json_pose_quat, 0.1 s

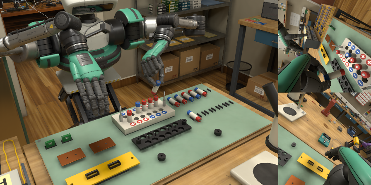R 573 -177 1091, 0 0 -100, 100 2 0, 96, tips 15 -12 123, 21 106 124, 4 106 125, -13 107 122, -28 104 102. L 507 74 1051, 52 2 -86, -4 100 0, 4, tips 16 -35 124, 15 -63 125, 6 -45 62, -10 -43 56, -22 -42 51. Base. Camera 1207 -392 1475, -76 43 -49, 50 87 -3
{"right": {"position": [0.573, -0.177, 1.091], "rotation": [0.000, 0.700, 0.714, 0.000], "gripper": 0.096, "thumb": [0.015, -0.012, 0.123], "index": [0.021, 0.106, 0.124], "middle": [0.004, 0.106, 0.125], "ring": [-0.013, 0.107, 0.122], "little": [-0.028, 0.104, 0.102]}, "left": {"position": [0.507, 0.074, 1.051], "rotation": [0.269, -0.018, 0.963, 0.006], "gripper": 0.004, "thumb": [0.016, -0.035, 0.124], "index": [0.015, -0.063, 0.125], "middle": [0.006, -0.045, 0.062], "ring": [-0.010, -0.043, 0.056], "little": [-0.022, -0.042, 0.051]}, "base": [0.000, 0.000, 0.000]}

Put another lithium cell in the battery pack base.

{"left": {"position": [0.486, 0.030, 1.050], "rotation": [0.379, -0.014, 0.925, 0.003], "gripper": 0.000, "thumb": [0.017, -0.046, 0.121], "index": [0.017, -0.052, 0.122], "ring": [-0.011, -0.042, 0.057], "little": [-0.021, -0.042, 0.051]}}
